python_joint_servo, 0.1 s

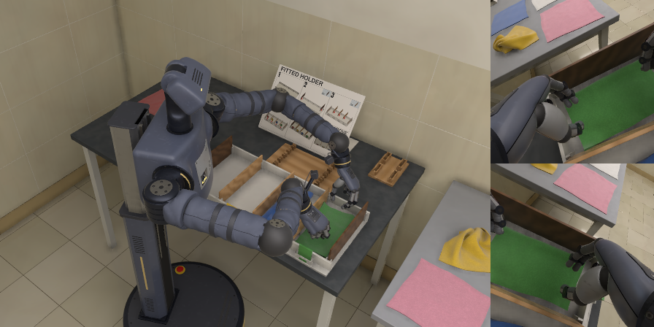R joints 93 15 -110 106 -125 74 -48, 501 31 80, -3 32 -95, 89 -42 -17, 32, tips 15 23 124, 24 70 126, 7 70 125, -10 40 66, -21 39 60. L joints 70 49 -77 91 83 -57 21, 573 182 79, -26 -18 -95, -89 42 17, 32, tips 15 -23 124, 23 -70 125, 7 -70 125, -10 -40 66, -21 -39 59. Torso joints 679. Base. Camera 466 -1101 1336, -14 74 -66, 98 21 2
right.servo_j([1.623, 0.267, -1.913, 1.857, -2.174, 1.295, -0.832])
right.gripper.move(0.032)
right.move_thumb(0.015, 0.023, 0.124)
right.move_index(0.024, 0.070, 0.126)
right.move_middle(0.007, 0.070, 0.125)
right.move_ring(-0.010, 0.040, 0.066)
right.move_little(-0.021, 0.039, 0.060)
left.servo_j([1.224, 0.856, -1.350, 1.590, 1.441, -1.002, 0.361])
left.gripper.move(0.032)
left.move_thumb(0.015, -0.023, 0.124)
left.move_index(0.023, -0.070, 0.125)
left.move_middle(0.007, -0.070, 0.125)
left.move_ring(-0.010, -0.040, 0.066)
left.move_little(-0.021, -0.039, 0.059)
torso.move(0.679)
base.move(0.000, 0.000, 0.000)

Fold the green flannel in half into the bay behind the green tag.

right.servo_j([1.632, 0.269, -1.907, 1.861, -2.164, 1.299, -0.836])
right.move_thumb(0.015, 0.023, 0.125)
right.move_middle(0.007, 0.071, 0.125)
right.move_little(-0.021, 0.039, 0.059)
left.servo_j([1.226, 0.857, -1.348, 1.591, 1.443, -1.005, 0.361])
left.move_ring(-0.010, -0.040, 0.065)
